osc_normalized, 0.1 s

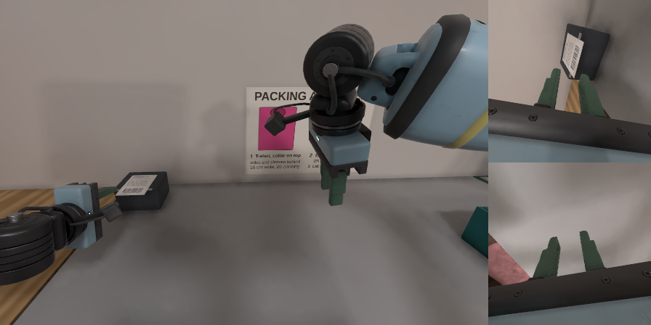R 575 -150 195, 17 -17 -97, 99 2 17, 30. L 674 305 113, 96 1 -26, -26 0 -96, 27. Base. Head 0 24. Camera 251 0 392, 91 0 -41, 0 -100 0

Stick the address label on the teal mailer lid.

[0.000, 0.000, 0.000, 0.000, 0.000, 0.000, 0.45, 0.044, 0.001, -0.046, 0.000, -0.047, 0.012, 0.53, 0.000, 0.000, 0.000, 0.000, 0.000]
